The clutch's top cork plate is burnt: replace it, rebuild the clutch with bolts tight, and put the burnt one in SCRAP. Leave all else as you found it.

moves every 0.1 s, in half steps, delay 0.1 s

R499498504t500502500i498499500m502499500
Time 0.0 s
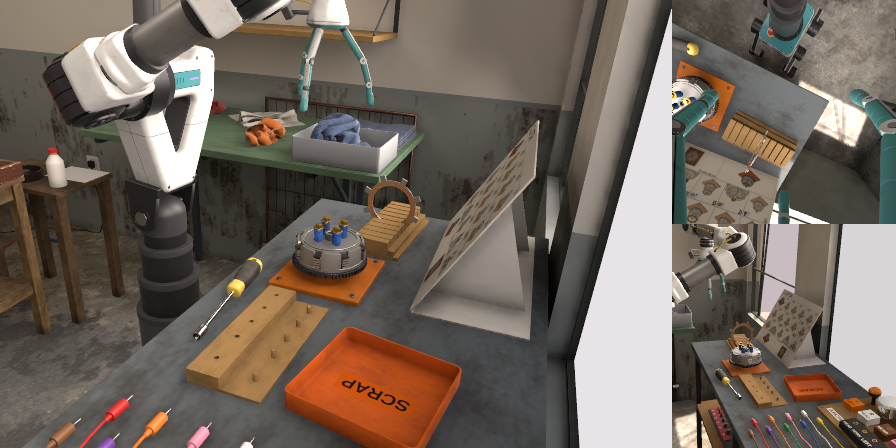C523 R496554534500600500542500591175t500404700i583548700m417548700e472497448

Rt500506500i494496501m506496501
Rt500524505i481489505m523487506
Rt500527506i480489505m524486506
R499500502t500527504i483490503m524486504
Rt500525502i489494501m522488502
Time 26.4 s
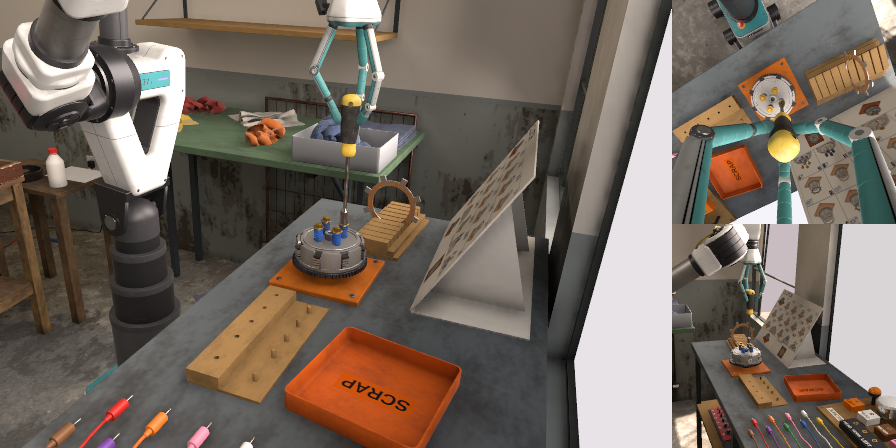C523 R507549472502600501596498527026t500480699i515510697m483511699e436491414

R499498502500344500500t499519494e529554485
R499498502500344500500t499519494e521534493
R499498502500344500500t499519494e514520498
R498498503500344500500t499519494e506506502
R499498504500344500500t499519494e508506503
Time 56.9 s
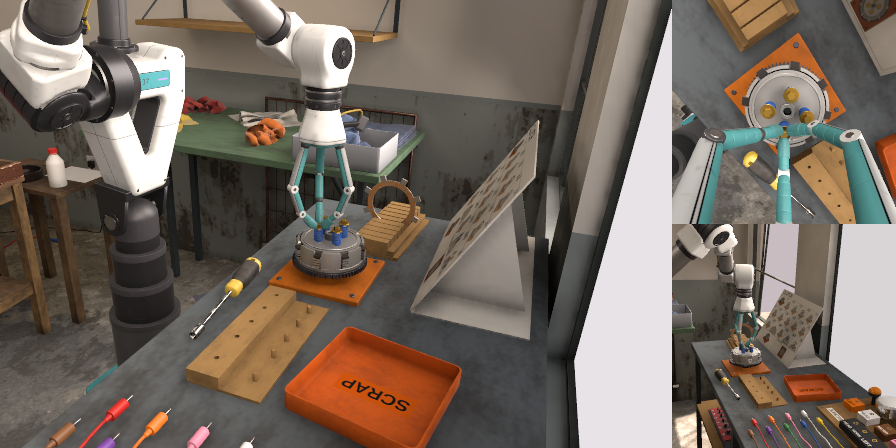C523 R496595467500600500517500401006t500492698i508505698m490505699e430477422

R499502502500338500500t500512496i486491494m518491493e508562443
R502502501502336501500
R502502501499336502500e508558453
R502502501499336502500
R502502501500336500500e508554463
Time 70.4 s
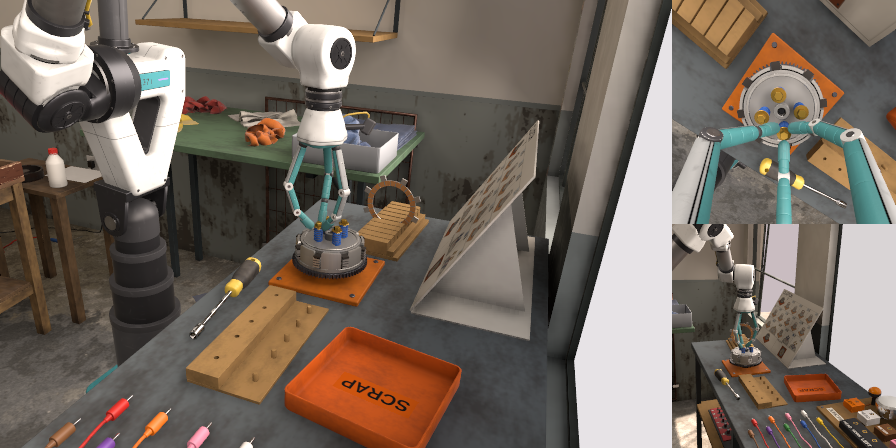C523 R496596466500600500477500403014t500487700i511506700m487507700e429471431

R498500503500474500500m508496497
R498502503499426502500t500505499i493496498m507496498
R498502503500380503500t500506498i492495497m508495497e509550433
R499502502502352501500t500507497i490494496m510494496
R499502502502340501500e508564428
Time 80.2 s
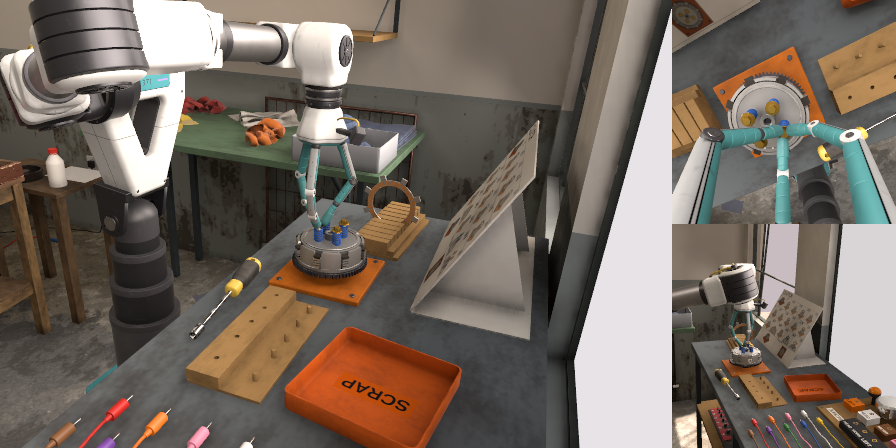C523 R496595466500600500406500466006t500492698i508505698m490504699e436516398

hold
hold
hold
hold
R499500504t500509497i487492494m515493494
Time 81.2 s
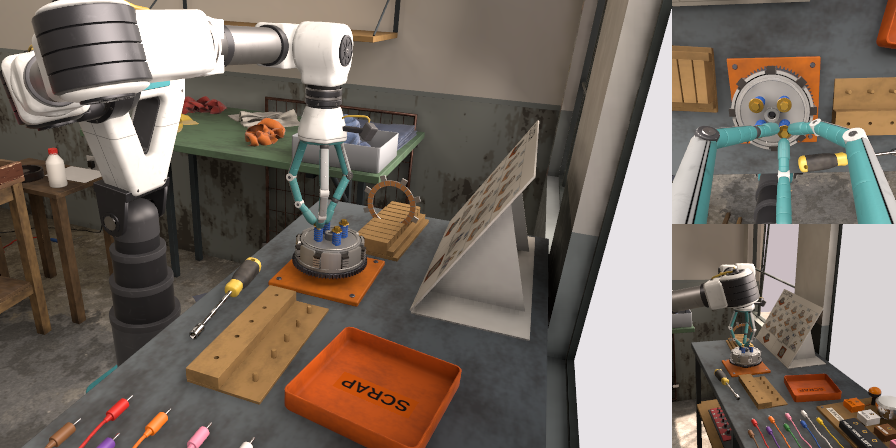C523 R496594467500600500419500441018t500484699i513508699m487507699e436518398

R498508503500540500500t500498501i502501501
R499518502
R499522502t500501500
R500520503m501500500
R500514503
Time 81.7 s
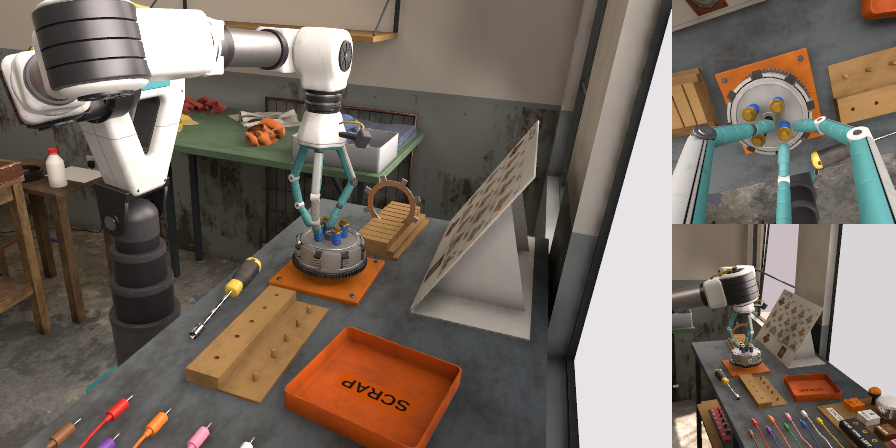C523 R496597467500600500408500460027t500480700i517510700m483510699e436518398

hold
hold
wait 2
Rt500506500i495497500m504497500
Rt500510500m509495500
Rt500501500i495497500m504497500
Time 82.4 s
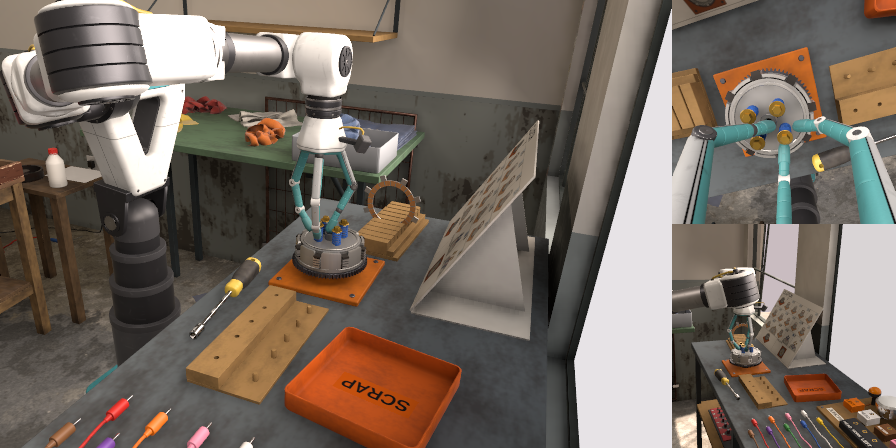C523 R496599467500600500408500460023t500482700i516509700m484509699e436519398

Ri495497500m504497500
Rt500506498i494496498m505497498
Rt500512497i489494495m511494496
Rt500511497i488494495m512494495
Rt500509497i487493495m513493495
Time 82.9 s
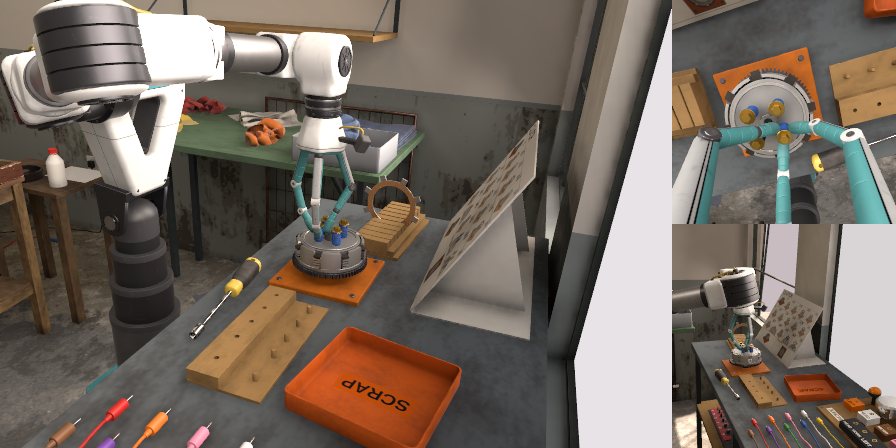C523 R496599467500600500408500460012t500488699i511506700m489506700e436519398

R498496503t500510497i486492494m515492494
R498494503t500511496i484491493m516492493
R499490502t500512496i483490493m517491493
R499488502
R500488503
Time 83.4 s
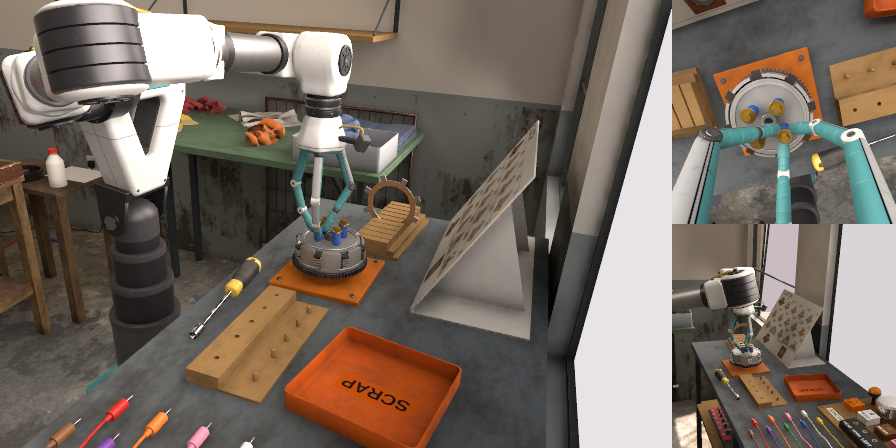C523 R496598467500600500408500460011t500489699i511506699m489506699e436519398

R499488504
R499484504
R499478502
R499466502
R499452502
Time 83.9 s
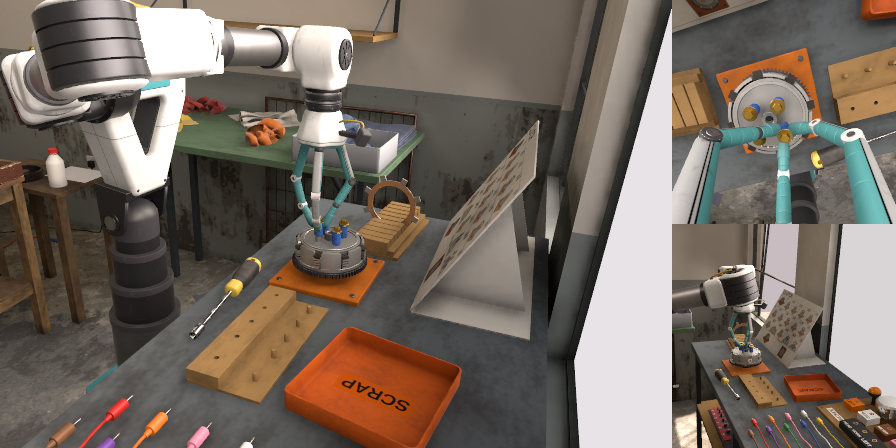C523 R496596467500600500408500460011t500489699i511506699m489506699e436517398

R496448492500510500500i483491493m518491493e482476497
R494454472500530500500e469474488
R485472441500560500500e448484472
R479492406499590502500e426498455
R475512379499612502500e414508448
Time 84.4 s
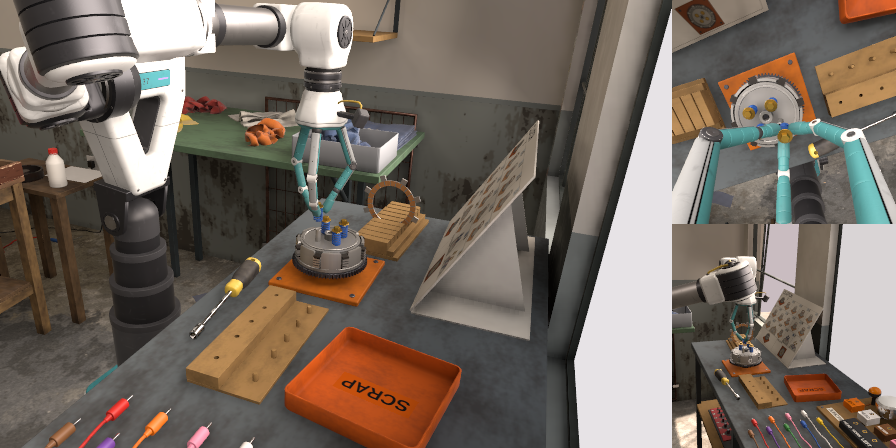C523 R495587463500600500404500472011t500489699i511506699m490506699e432513397

R472526367499622502500e406520445
R471536364500626500500e404524448
R470540366498628499500e409528455
R470542366497630500500e412530460
R470542366497630500500e416530465
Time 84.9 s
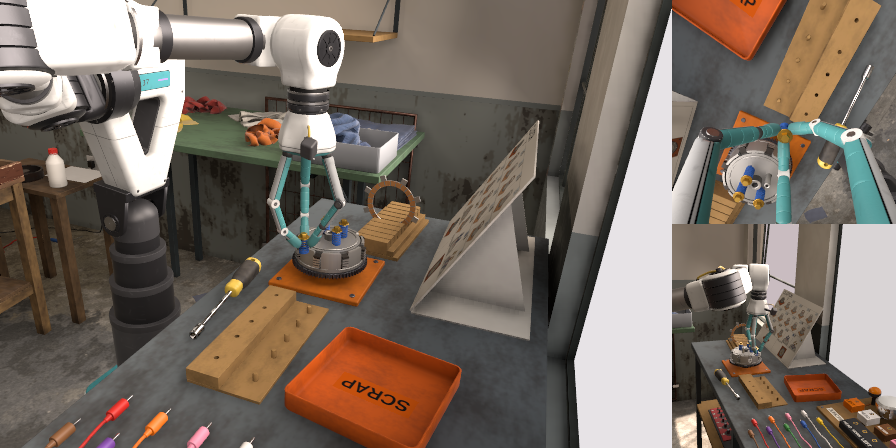C523 R490592437500600501414500551011t500489699i511506699m490506699e414516386

R471542364497628500500e420536469
R471542364497628500500e424532474
R471542364499628502500e429534478
R471542364500630500500e438534482
R470542366498630499500i483492493m518492492e441534485
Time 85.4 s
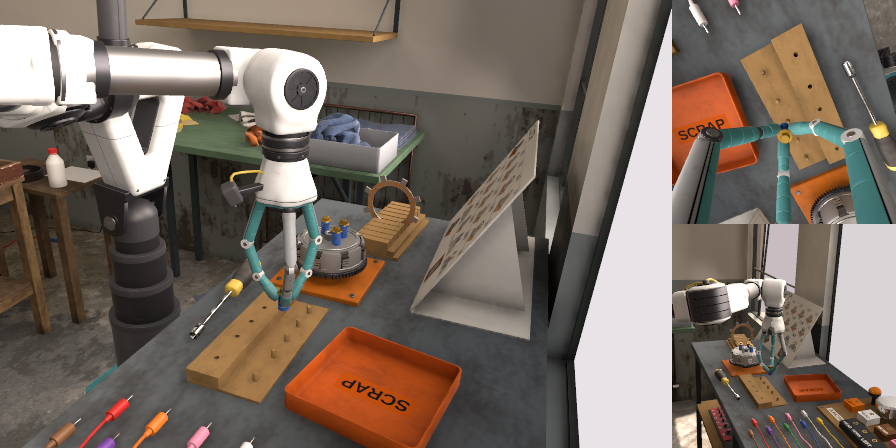C523 R485601409500600500486500599011t500489699i511506699m490506699e398522380

R470542366497630500500e449530488
R473538378497618500500e459528491
R478532397497598500500e474518495
R485528428498570499500e484520495
R491526460e490514497
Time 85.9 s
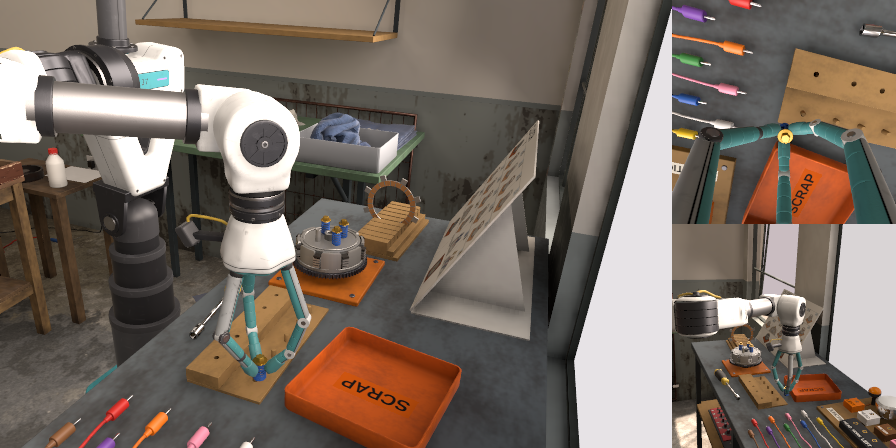C523 R480610383500600501566500575011t500489699i511507699m490506699e388528378

R494524485
hold
R499506504
hold
hold
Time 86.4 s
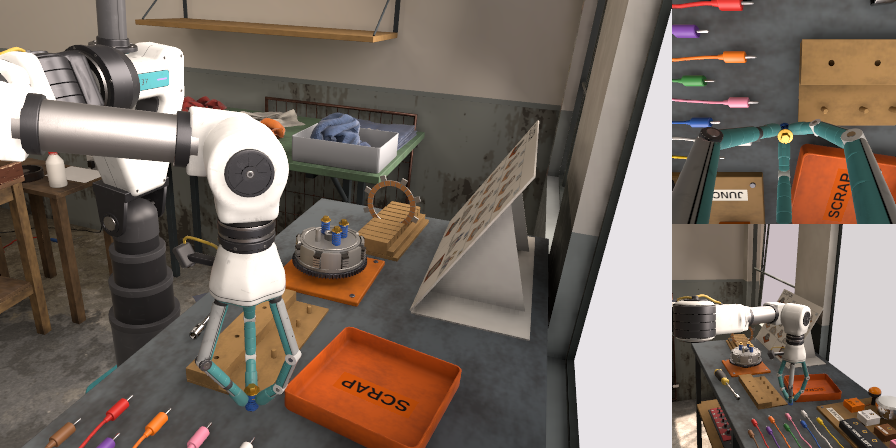C523 R479615377500600500578500563011t500489699i511507699m490506699e387529377

hold
R495502506
R491508511
R490516510
R494518508
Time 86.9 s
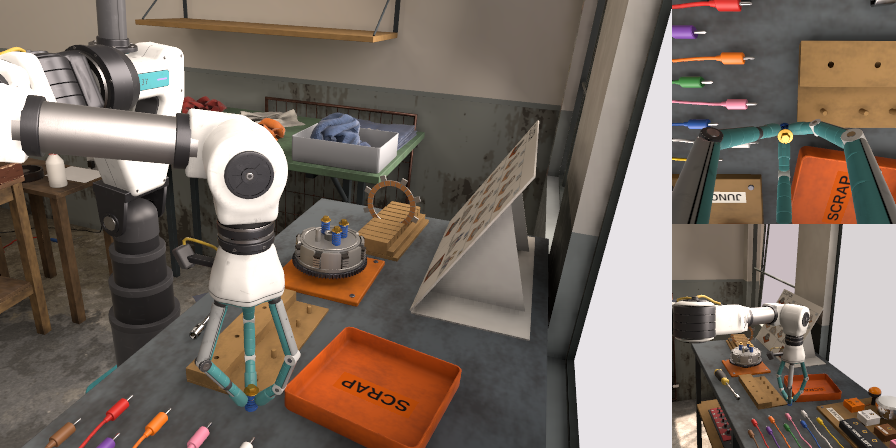C523 R478616378500600500577500563011t500489699i511507699m490506699e387530377

hold
hold
hold
hold
hold
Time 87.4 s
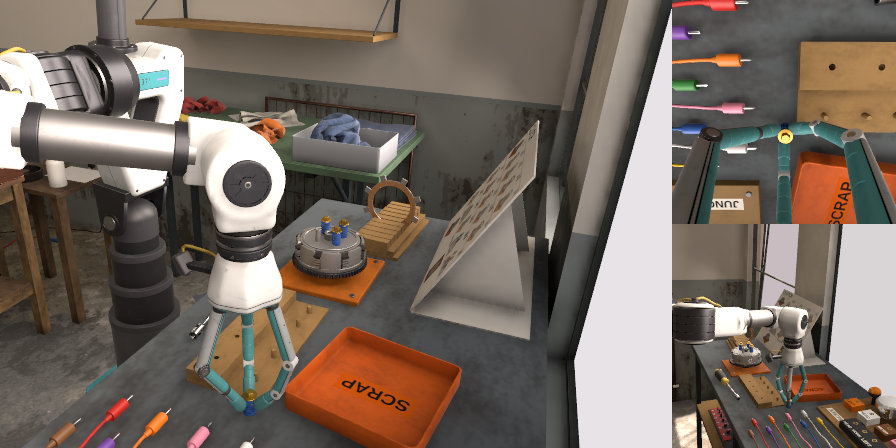C523 R478618378500600500577500563011t500489699i511507699m490506699e386531377

Rt500510497i486494495m514494495
Rt500504499i495498498m505498498
Rt500499500i501500500m499500500
Rt500498500i501500500m499500500
Rt500498500i501500500m499500500
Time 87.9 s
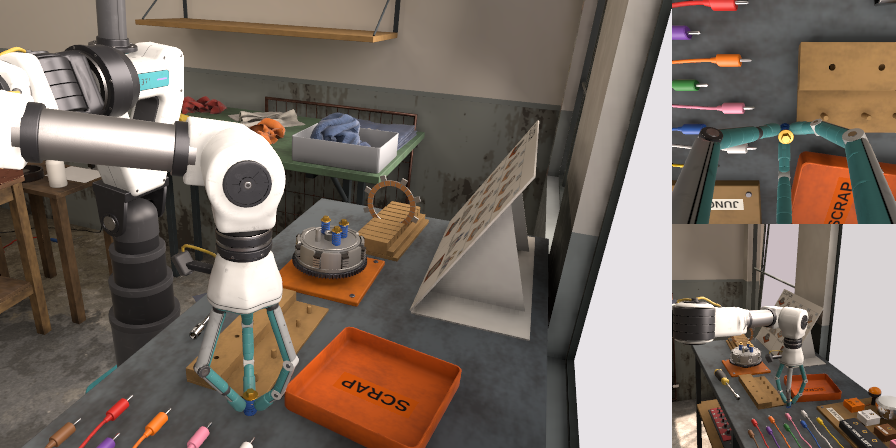C523 R478618378500600500577500563015t500487699i513508700m488507699e386531377

Rt500498500i502501500m499501500
R499498502t500495500i504502500m496503500
Rt500495500i504502500
Rt500496500m497502500
hold
Rm499500500
R499490504
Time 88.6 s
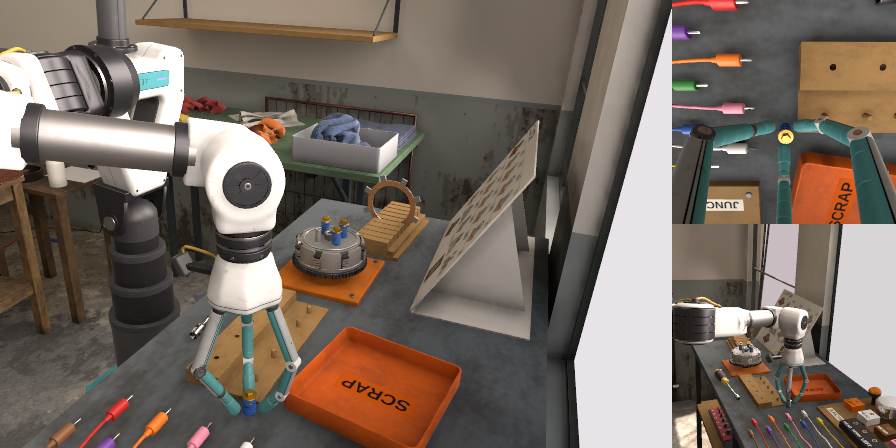C523 R478618378500600500577500563026t500481699i517510700m483510699e386531377

R499480504
R500462503
R499448504500504500500
R506450522500516500500
R513458548500536500500
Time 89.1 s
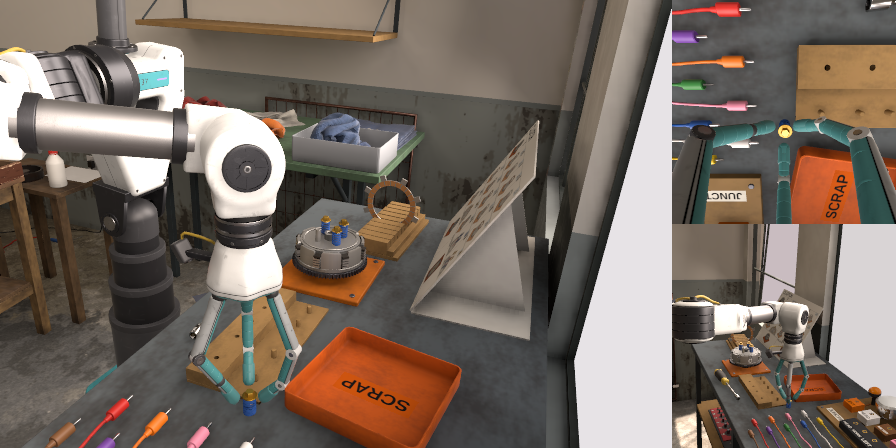C523 R478613378500600500578500563026t500481699i517510700m483510699e386530377

R527464586500562500500e532472507
R538464615499586502500e550464511
R544460635500602500500e563454516
R544458645500610500500
R545458648500612500500
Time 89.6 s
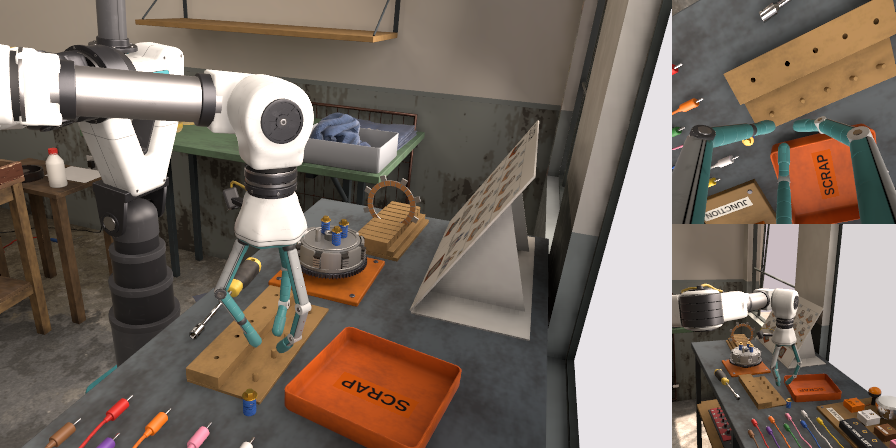C523 R484605397500600499598500518026t500481699i517510700m483510699e393524379

R545458648502612501500
R547458648503614500500e585448538
R547458648501614498500e584442545
R546458647501614498500e587438554
R545458648500614500500e589440561
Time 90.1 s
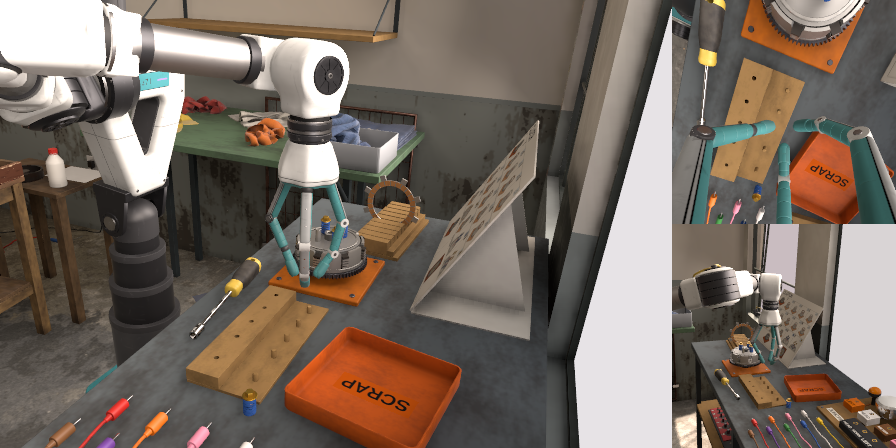C523 R493597426500600499583500444026t500481699i517510700m483510699e410513386

R546460647500614500500e587442567
R547464648501614498500e588440579
R546474649501612498500e587442587
R545484648501610498500
R538500628501596498500
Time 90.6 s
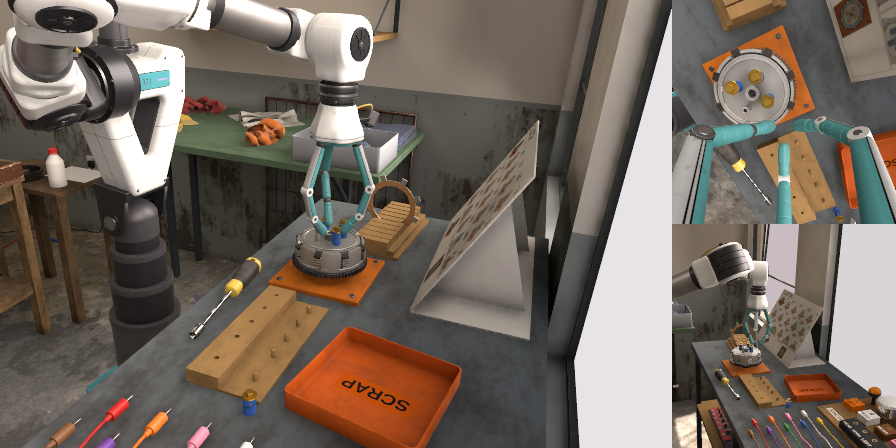C523 R503591456500600500519500402026t500481699i517510700m483510699e429500401

R530516599501578498500
R519524560501552498500
R507524531
R501516511
R498508503500502500500
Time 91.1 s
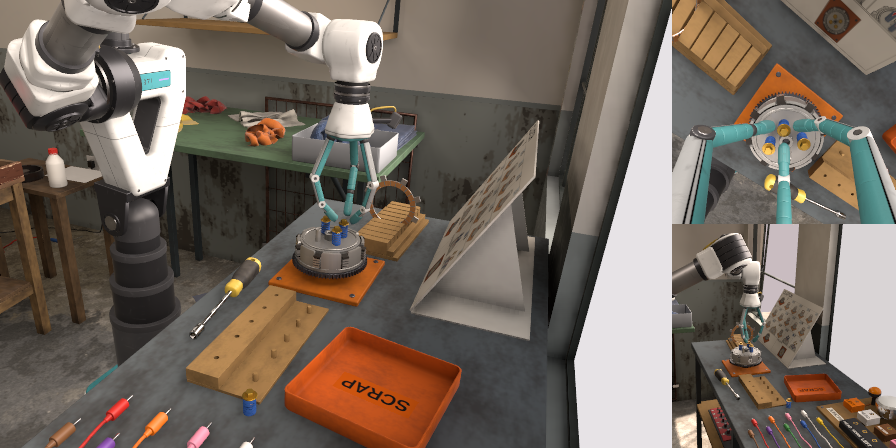C523 R508594472500600500476500403026t500481699i517510700m483510699e440495414

hold
hold
hold
R500504503t500501501i498499500m502499500
R500508503t500506501i493496500m507496500
Rt500503500i498499500m501499500
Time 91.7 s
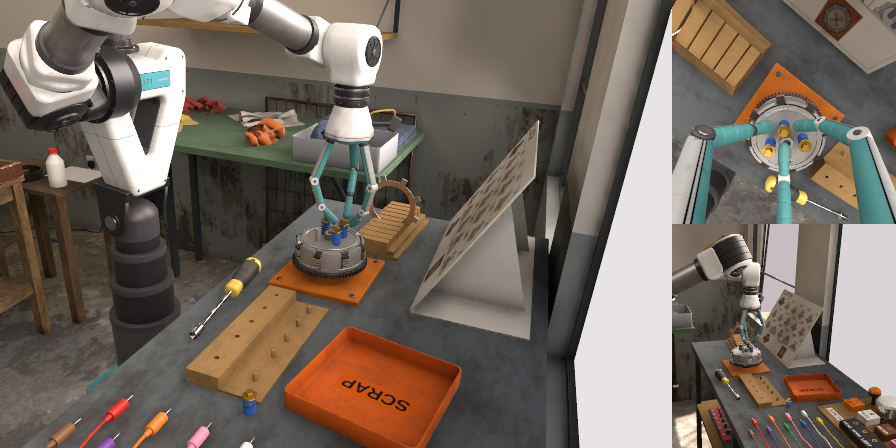C523 R507595472500600500476500403024t500481700i516509700m484509699e441496414

Rt500506498i493496498m507496498
Rt500507497i490494496m510495496
Rm510495497
Rt500504499
R499500504500492500500t500503500i494496498m508496498
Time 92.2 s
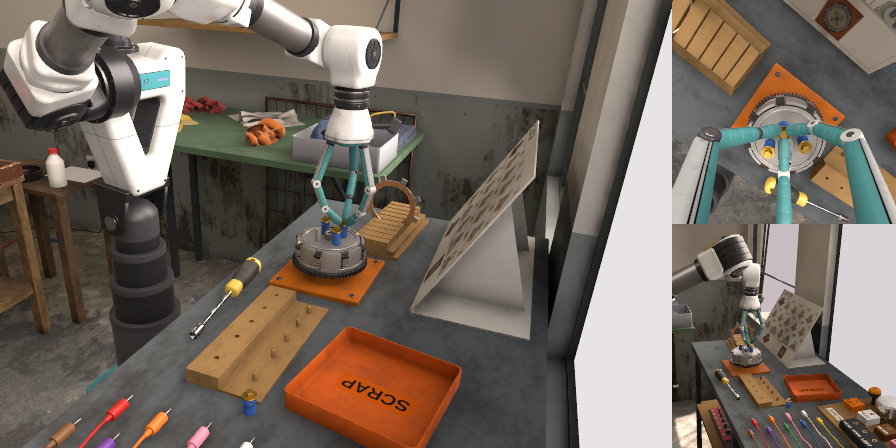C523 R507596471500600500476500403008t500490697i508505698m490505698e441496414

R499500504500450500500t500504499i492496497m509495497e502514491
R500502503500402500500t500505498i491495496m510494496
R500502503500364500500t500506498i489493496m512494496
R499502502500346500500t500507498i488493495m513493495e506548472
R499500502500338500500t500508497i487492494m515492494
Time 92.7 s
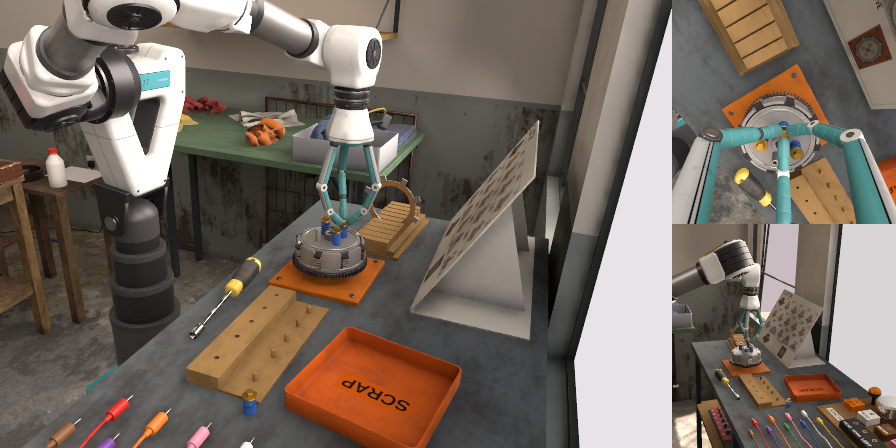C523 R508596472500600500526500403007t500491697i508505698m490505698e442499412

R499502502500336500500e504544475
R499500502500336500500
R500500503500336500500e506542482
R500500503499336502500
R500500503499336502500e507542485
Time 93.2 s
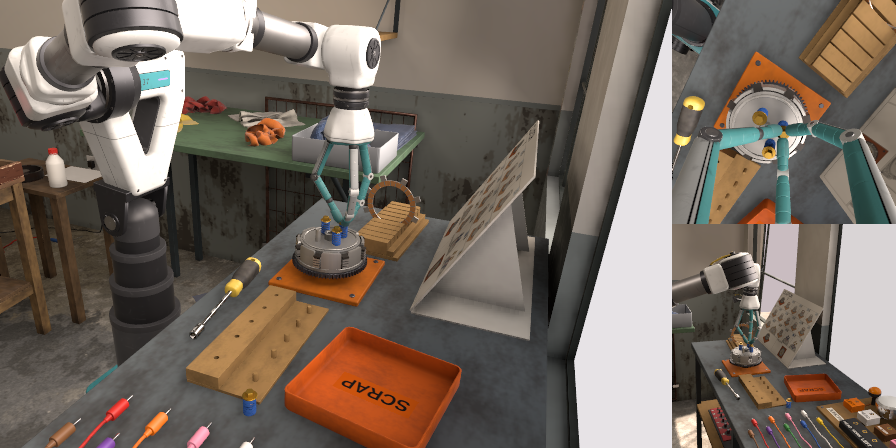C523 R507596472500600500598500481006t500490697i508504698m490504698e443508408

R500500503499338502500
R499500502500338500500e504534488
R500500500500338500500
R502500501500336500500
R502500501500336500500e503532490
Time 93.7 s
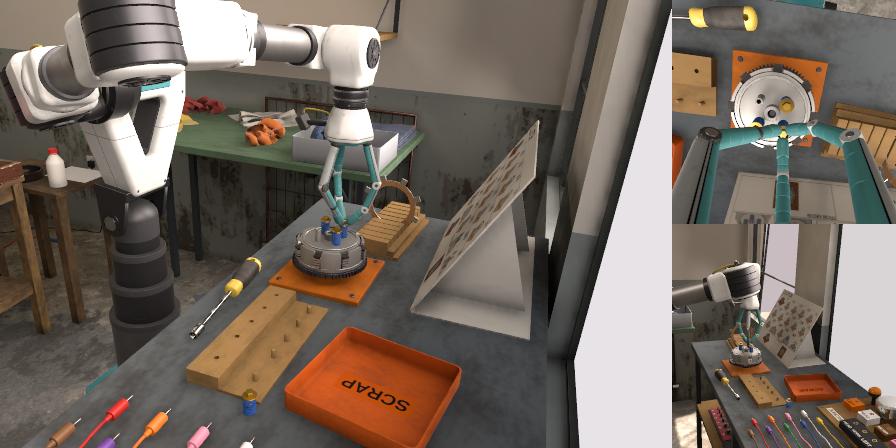C523 R507596472500600500560500580006t500490697i508504698m491504698e444515406

R502500501499336502500
R502500501500336500500
R502500501500338500500e503530492
R502500501500338500500
R500500503498338499500
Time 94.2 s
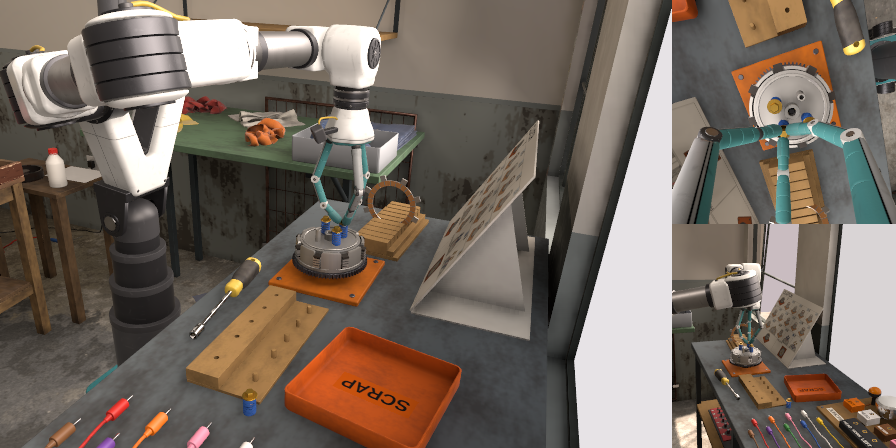C523 R507595472500600500454499589006t500491697i509504698m491504698e445521404

R502500504498336499500e504528495
R502500504500336500500
R502500504500336500500
R502500504500336500500e502524497
R502500504500336500500
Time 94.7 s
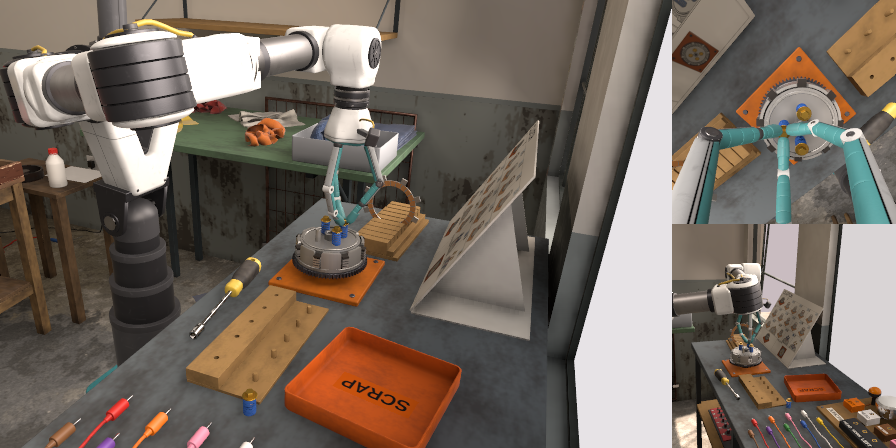C523 R507595471499600500400499497006t500491697i509505698m491505698e446526404

R500500503500346500500
R500500503500386500500
hold
hold
hold
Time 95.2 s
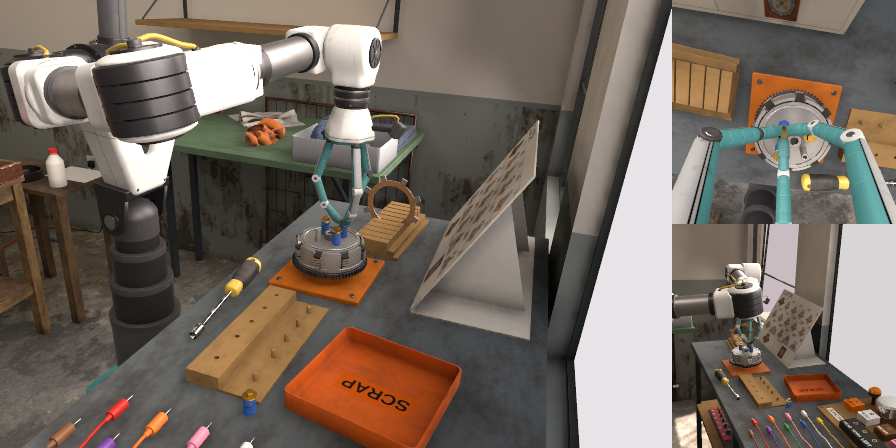C523 R507595471499600500434499425006t500491697i508505698m491505698e447530404

hold
hold
R500498503t500507498i488493495m513493495
R500496503501508498500t500502500i494496498m507497498
R500494503501548498500t500496502i501501501m499501501e494490495
R499492504500598500500t500495502i504502501m497502501
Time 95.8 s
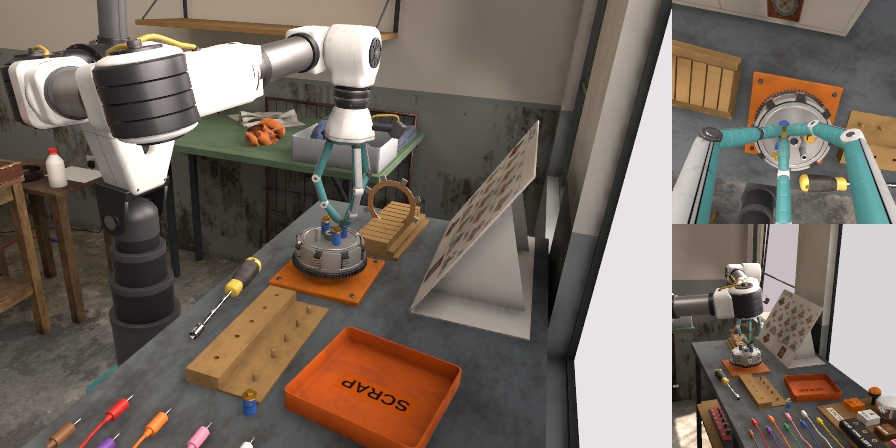C523 R507595471500600500434500425007t500491698i508505698m491505699e447530404

R499492504500636500500t500495502i505502502m496502501e496474502
R499494504500654500500m496502501e493474499
R499496502498660499500i501501500m499501500
R499496502498662499500
R499498502500662500500e493478499
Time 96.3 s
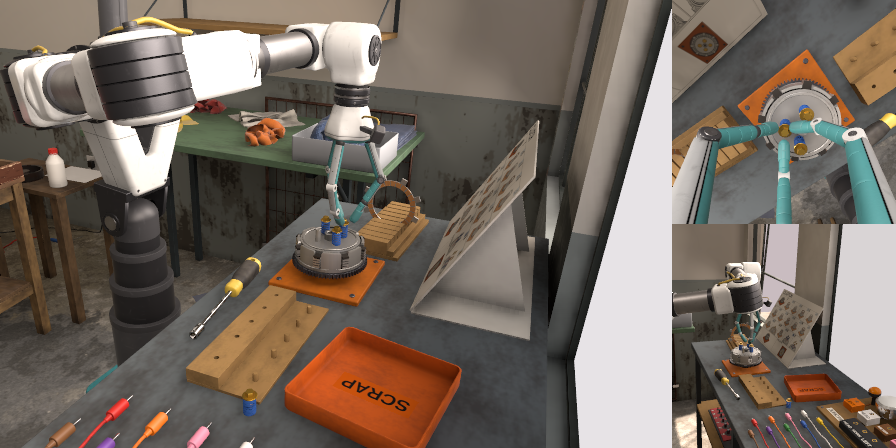C523 R508594472500600500400500509017t500485700i513507700m487508700e446526404

R500498503500662500500
R499498502500662500500
R498498503500662500500e495472504
R499498502500662500500
R500498503500662500500e494464508
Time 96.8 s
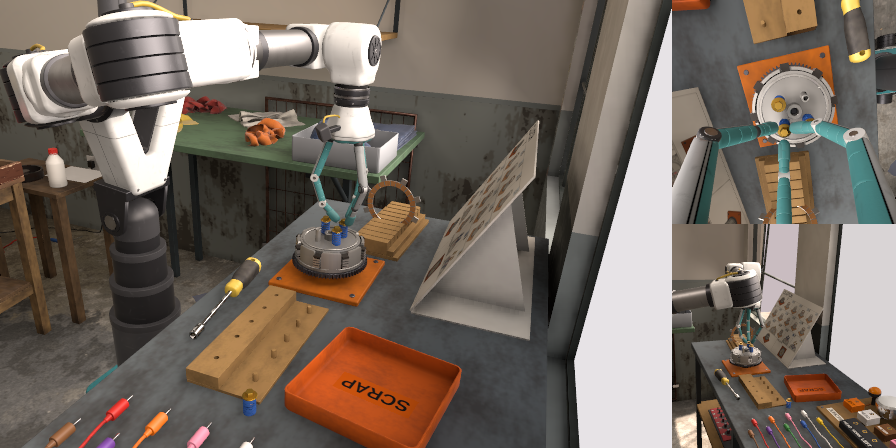C523 R508595471500600500465500593017t500485700i513508699m487508699e445521404

R498498503500662500500
R499498504500662500500
R498496503500662500500e494468508
R499496504500662500500
R499498502500662500500
